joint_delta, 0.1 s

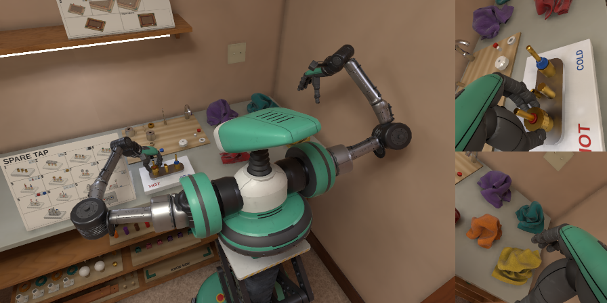R joints 52 108 10 112 113 -97 25, 331 -372 388, 0 0 -100, 100 0 0, 96, tips 15 -12 123, 21 106 124, 4 106 125, -13 107 122, -28 104 102. L joints 100 81 -89 107 113 -62 -40, 478 292 82, 0 0 -100, -50 86 0, 27, tips 16 -25 124, 24 -68 126, 6 -68 125, -10 -42 56, -22 -41 51. Torso joints 211. Base. Camera -438 319 920, 69 -29 -66, -39 -92 0

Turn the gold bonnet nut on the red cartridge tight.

Rt500500500 L501518500533452527589486t500496499i499502500m500501500r500500500l500500500 B500500500
